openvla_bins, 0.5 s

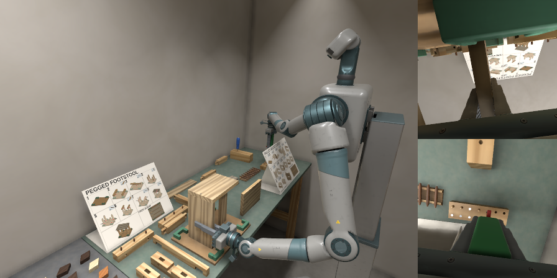R 507 63 1992, -2 95 31, 60 -24 77, 42. L -46 389 1110, -81 -19 56, -59 24 -77, 18. Base. Camera 823, 1 -95 -31

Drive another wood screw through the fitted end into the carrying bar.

128 108 122 128 128 128 63 128 128 128 128 128 128 0 128 128 128
